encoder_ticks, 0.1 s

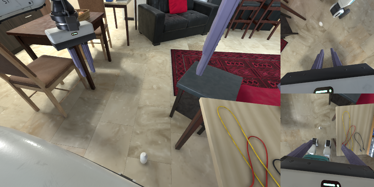R joints 138 25 -100 96 -46 97 -110, 364 -83 347, 0 0 -100, 0 -100 0, 128. L joints 114 69 -100 104 -78 101 -80, 421 369 191, 0 0 -100, -91 42 0, 30. Torso joints 236. Base. Camera 143 29 483, 62 24 -75, 37 -93 0
3616,2336,914,3135,1522,3157,792,128,3347,2830,915,3228,1157,3193,1143,30,236,0,0,2048

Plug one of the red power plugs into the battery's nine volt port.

3616,2336,914,3135,1522,3158,792,128,3347,2831,915,3230,1156,3192,1143,30,236,0,0,1971
